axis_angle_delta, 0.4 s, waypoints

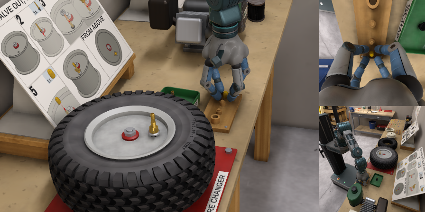R 584 -305 31, 0 0 -100, 80 -60 0, 28, tips 0 -23 157, 23 0 157, 0 23 158, -23 0 157. Camera 201 777 734, 39 -74 -54, -90 -43 -7

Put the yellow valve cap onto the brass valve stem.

position: 0.0 0.0 0.0; gripper: 1.4; thumb: 0.0 0.7 0.0; index: -0.8 0.0 0.0; middle: 0.0 -0.8 0.0; ring: 0.7 0.0 0.0
